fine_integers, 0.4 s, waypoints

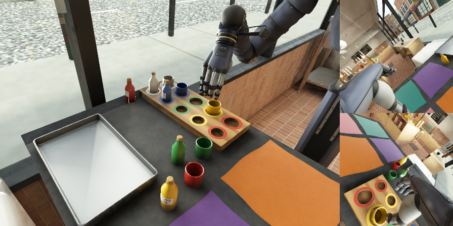R 434 -284 139, 0 0 -100, 91 41 0, 63, tips 15 8 124, 21 86 126, 4 86 125, -13 87 121, -28 89 109. L 509 190 322, 41 -9 -91, -89 19 -42, 96, tips 15 12 123, 21 -106 124, 4 -106 125, -13 -107 122, -28 -104 102. Base. Camera 948 45 479, -55 -58 -60, -75 66 4
43366,-28426,13888,-17122,-26313,69,6345,1476,756,12425,2133,8602,12558,372,8599,12535,-1283,8697,12149,-2767,8916,10902,50901,19010,32203,-17751,22017,-4872,9600,1503,1199,12309,2110,-10566,12423,398,-10620,12530,-1255,-10690,12154,-2815,-10437,10222,0,0,0

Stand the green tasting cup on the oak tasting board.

46097,-26831,13888,-13504,-28337,40,6834,1475,515,12426,2134,8846,12559,370,8859,12535,-1281,8750,12148,-2754,8932,10906,50943,19074,32178,-17756,22016,-4874,9600,1503,1199,12309,2110,-10566,12423,398,-10620,12530,-1255,-10690,12154,-2815,-10437,10222,-2,-2,0
